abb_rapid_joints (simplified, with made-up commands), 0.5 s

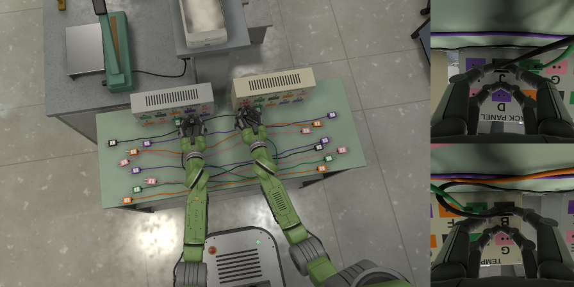R joints -15 -17 42 73 -15 -36 -55, 666 -98 909, 94 3 -34, -3 100 0, 21, tips 19 -13 145, 18 24 147, -18 5 148, -18 -9 148. L joints -12 -21 50 68 -10 -33 -62, 666 116 908, 94 -4 -35, 4 100 0, 21, tips 19 17 146, 18 -20 147, -18 -9 146, -18 5 146. Torso joints 698. Base. Camera 280 91 2014, 25 -4 -97, -17 -99 0
T_ROB_R: MoveAbsJ [-14.8,-17.0,42.0,73.4,-15.0,-36.0,-55.1], v10, fine, tool0;
T_ROB_R: g_MoveTo 20.7;
T_ROB_R: Set_thumb [19.4,-12.5,145.4];
T_ROB_R: Set_index [18.4,24.2,146.7];
T_ROB_R: Set_middle [-18.4,4.7,148.2];
T_ROB_R: Set_ring [-18.4,-9.1,147.9];
T_ROB_L: MoveAbsJ [-11.5,-21.3,49.6,68.3,-9.8,-32.8,-62.3], v10, fine, tool0;
T_ROB_L: g_MoveTo 20.7;
T_ROB_L: Set_thumb [18.6,16.9,146.2];
T_ROB_L: Set_index [18.4,-19.9,146.5];
T_ROB_L: Set_middle [-18.4,-8.6,146.3];
T_ROB_L: Set_ring [-18.4,5.2,146.4];
Set_torso [698.0];
Set_base [0.0,0.0,0.0];

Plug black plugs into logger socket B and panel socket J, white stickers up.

T_ROB_R: MoveAbsJ [-14.8,-22.0,51.9,77.0,-0.8,-56.1,-57.9], v80, fine, tool0;
T_ROB_R: g_MoveTo 46.5;
T_ROB_R: Set_thumb [18.3,-27.0,145.9];
T_ROB_R: Set_index [18.4,35.8,146.2];
T_ROB_R: Set_middle [-18.4,26.6,146.3];
T_ROB_R: Set_ring [-18.4,-26.6,146.1];
T_ROB_L: MoveAbsJ [-12.4,-26.6,59.9,71.6,0.6,-54.3,-60.2], v100, fine, tool0;
T_ROB_L: g_MoveTo 43.3;
T_ROB_L: Set_thumb [18.6,27.3,146.7];
T_ROB_L: Set_index [18.4,-31.1,147.0];
T_ROB_L: Set_middle [-18.4,-25.2,146.1];
T_ROB_L: Set_ring [-18.4,25.4,146.8];
Set_base [0.2,0.0,0.0];
